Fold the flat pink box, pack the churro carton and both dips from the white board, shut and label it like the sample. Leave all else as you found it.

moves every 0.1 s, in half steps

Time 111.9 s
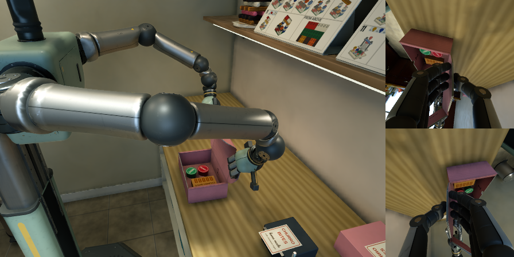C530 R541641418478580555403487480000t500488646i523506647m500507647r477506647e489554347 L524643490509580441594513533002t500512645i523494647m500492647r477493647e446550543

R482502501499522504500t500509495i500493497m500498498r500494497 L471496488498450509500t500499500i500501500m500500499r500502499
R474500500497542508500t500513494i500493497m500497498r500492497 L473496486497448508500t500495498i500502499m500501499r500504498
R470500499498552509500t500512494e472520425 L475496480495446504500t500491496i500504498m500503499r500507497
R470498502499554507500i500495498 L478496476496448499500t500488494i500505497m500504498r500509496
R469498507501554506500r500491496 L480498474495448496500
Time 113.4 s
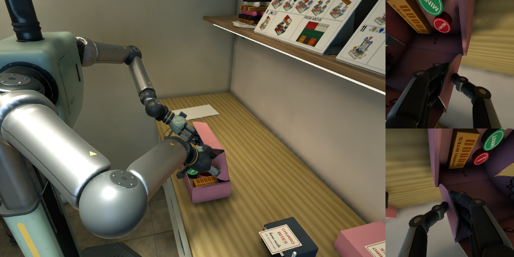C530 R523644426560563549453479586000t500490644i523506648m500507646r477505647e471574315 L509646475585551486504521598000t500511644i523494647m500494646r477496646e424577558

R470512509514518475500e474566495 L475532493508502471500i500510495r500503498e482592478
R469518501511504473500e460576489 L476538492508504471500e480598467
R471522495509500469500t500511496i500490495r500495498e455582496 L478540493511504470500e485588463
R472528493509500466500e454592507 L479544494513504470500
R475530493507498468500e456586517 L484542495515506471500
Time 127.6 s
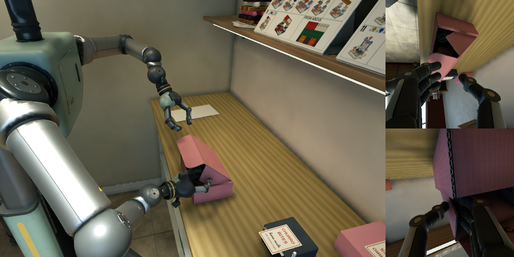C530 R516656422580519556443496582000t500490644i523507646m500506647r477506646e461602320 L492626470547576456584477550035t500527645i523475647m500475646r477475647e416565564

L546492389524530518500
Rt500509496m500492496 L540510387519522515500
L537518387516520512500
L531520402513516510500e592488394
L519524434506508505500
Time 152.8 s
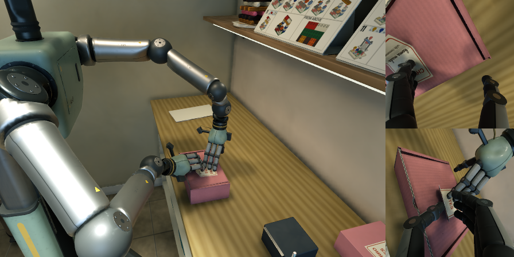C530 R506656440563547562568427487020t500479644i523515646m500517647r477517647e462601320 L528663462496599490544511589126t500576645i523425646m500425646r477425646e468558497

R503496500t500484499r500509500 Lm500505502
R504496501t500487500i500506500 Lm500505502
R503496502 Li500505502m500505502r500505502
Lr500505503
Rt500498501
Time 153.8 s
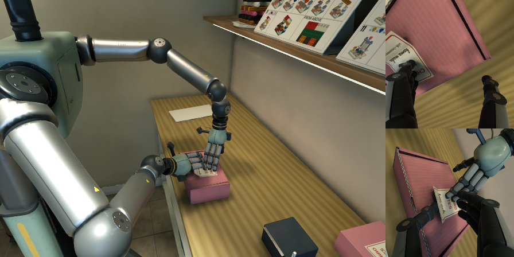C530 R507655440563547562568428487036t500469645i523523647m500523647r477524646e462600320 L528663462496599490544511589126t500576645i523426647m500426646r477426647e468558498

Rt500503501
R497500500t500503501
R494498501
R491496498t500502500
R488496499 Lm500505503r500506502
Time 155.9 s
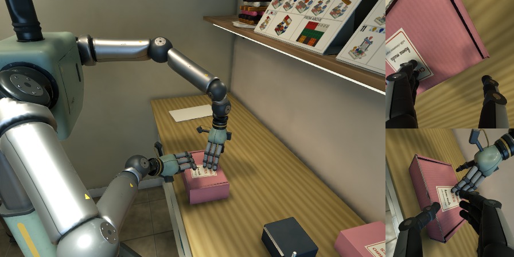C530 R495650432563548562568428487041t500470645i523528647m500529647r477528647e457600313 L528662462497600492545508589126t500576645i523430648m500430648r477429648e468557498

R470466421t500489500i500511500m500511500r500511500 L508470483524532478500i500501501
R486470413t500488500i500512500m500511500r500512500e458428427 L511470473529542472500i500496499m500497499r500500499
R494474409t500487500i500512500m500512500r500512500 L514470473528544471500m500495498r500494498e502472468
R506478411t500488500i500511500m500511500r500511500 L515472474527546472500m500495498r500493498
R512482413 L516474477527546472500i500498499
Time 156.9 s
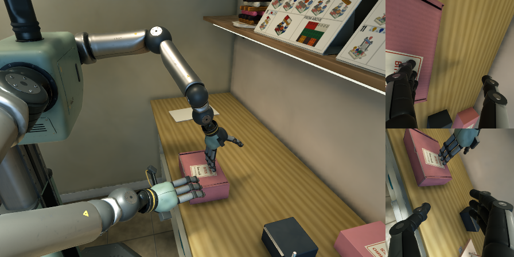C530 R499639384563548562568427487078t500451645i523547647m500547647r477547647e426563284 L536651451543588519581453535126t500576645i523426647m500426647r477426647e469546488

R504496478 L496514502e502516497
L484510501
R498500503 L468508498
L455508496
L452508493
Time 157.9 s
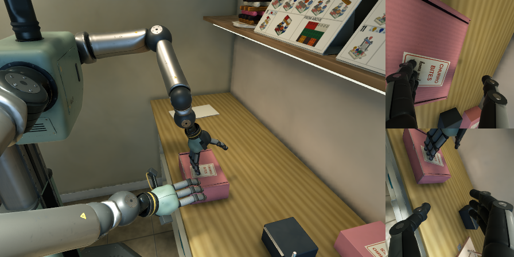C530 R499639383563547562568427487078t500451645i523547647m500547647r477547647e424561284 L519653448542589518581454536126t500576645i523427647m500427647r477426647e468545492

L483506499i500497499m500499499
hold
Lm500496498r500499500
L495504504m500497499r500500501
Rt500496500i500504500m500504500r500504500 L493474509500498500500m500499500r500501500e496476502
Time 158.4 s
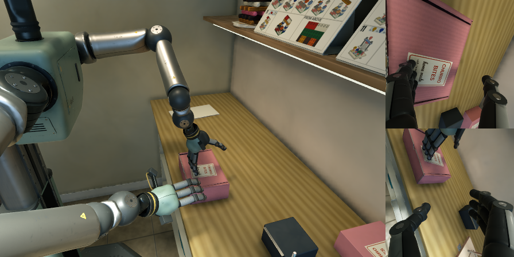C530 R499639383563548562568427487079t500451645i523547647m500547647r477547647e424561284 L518653448542589518581455536126t500576645i523425647m500425646r477425646e468545492

Rt500492500i500508500m500508500r500508500 L486434517498496499500i500498499
Rt500489500i500510500m500510500r500510500 L474426540489486501500i500501500r500501500
Rt500488500i500511500m500511500r500511500 L456452570479476507500
Rt500488500i500511500m500511500r500511500 L446472589475470509500
Rt500489500i500510500m500510500r500510500 L443480593473468509500
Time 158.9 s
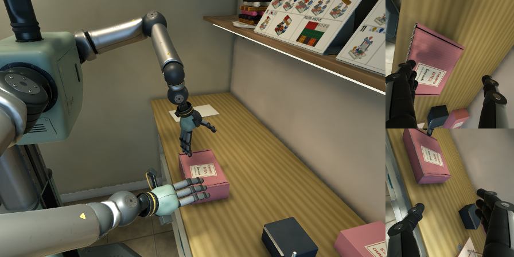C530 R499639383563547562568427487109t500436646i523563647m500563647r477563647e424561284 L508639464535593511574465557126t500576645i523426646m500425646r477426646e462535512

Rt500491499m500506499 L443482590473468509500e441492621
Rt500495499m500503499 L444482588473470509500
Rt500499500 L442482587473470509500
L441482589474468510500
L441482591474468510500
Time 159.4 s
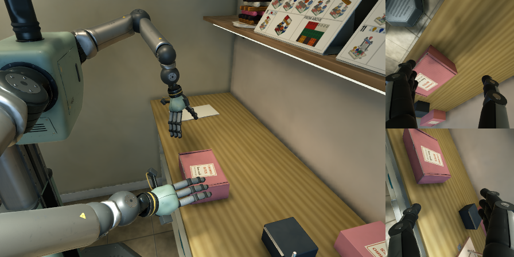C530 R499639383563547562568427487119t500431645i523567647m500567647r477567647e424561283 L493635487526597496555489583126t500576645i523426646m500425646r477426646e441536545

L444484591474470510500e386520594
L461490563482478506500e419514559
L482496526e464502523
L496498502499498502500
hold
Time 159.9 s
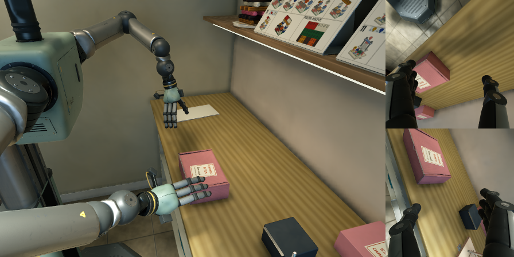C530 R499639383563548562568427487119t500431645i523567647m500567646r477567647e424561284 L486633498523597488544501590126t500576645i523426646m500426647r477426646e423539559

hold
hold
hold
R493496502
hold
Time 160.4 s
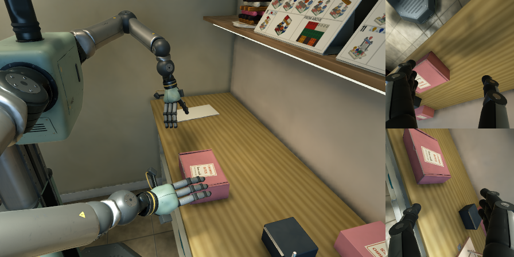C530 R499639383563548562568427487119t500431645i523567647m500567647r477567647e424561283 L486633498523597488544500590126t500576645i523426646m500426646r477426646e423539559

hold
hold
hold
hold
hold
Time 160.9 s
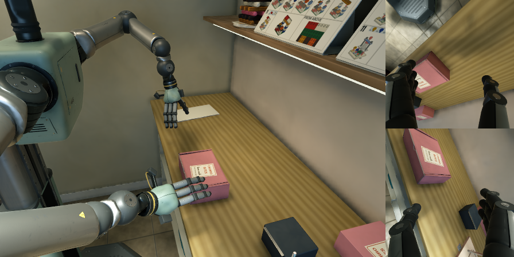C530 R499639383563548562568427487119t500431645i523567647m500567647r477567647e424561283 L486633498523597488544500590126t500576645i523426646m500426647r477426646e423539559

hold
hold
hold
hold
hold
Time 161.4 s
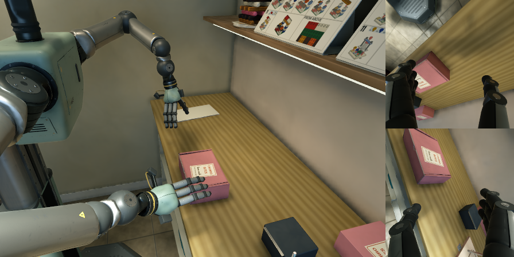C530 R499639383563548562568427487119t500431645i523567647m500567647r477567647e424561283 L486633498523597488544500590126t500576645i523426646m500426647r477426646e423539559

done
